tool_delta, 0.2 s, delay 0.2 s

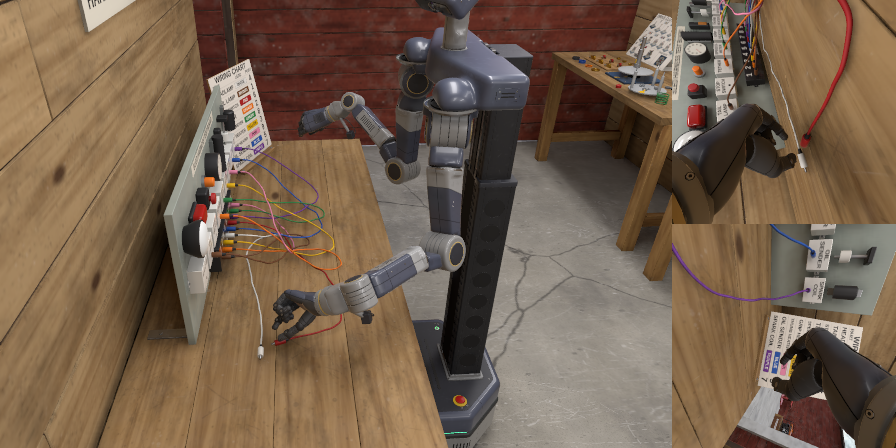R -111 762 1899, -36 64 67, -88 0 -48, 13, tips 15 27 125, 15 66 125, 6 44 74, -10 41 66, -21 40 59. L -133 870 947, -70 64 -31, 40 0 -91, 13, tips 15 -27 124, 15 -67 125, 6 -44 74, -10 -40 66, -21 -39 59. Base. Camera 1733, 0 52 85, 100 0 0

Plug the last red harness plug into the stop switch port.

R500500500500500500499t500500499i500499500m500500500r500500500l500500499 L520500516499500499501t500501499i500500500m500500500r500500500l499500500 B500500500
